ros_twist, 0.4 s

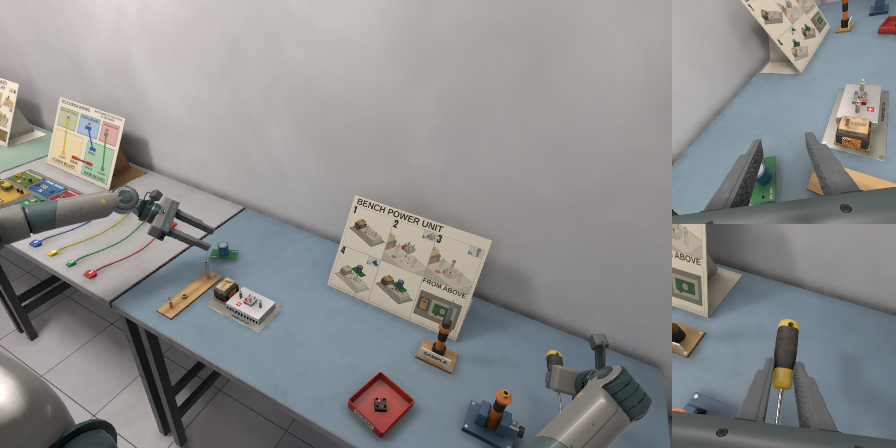R 725 -765 140, 64 10 -76, 13 -99 -2, 27. L 786 243 132, 44 -71 -56, -89 -43 -15, 59. Base. Camera -15 -508 938, 76 31 -58, 41 -91 5

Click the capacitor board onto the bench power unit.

right_twist: {linear: {x: 0.001, y: -0.007, z: -0.140}, angular: {x: 0.00, y: 0.00, z: -0.01}}
right_gripper: {position: 0.017}
left_twist: {linear: {x: 0.085, y: 0.051, z: -0.055}, angular: {x: -0.12, y: 0.22, z: 0.39}}
left_gripper: {position: 0.059}
cmd_vel: {linear: {x: 0.000, y: 0.000}, angular: {z: 0.000}}
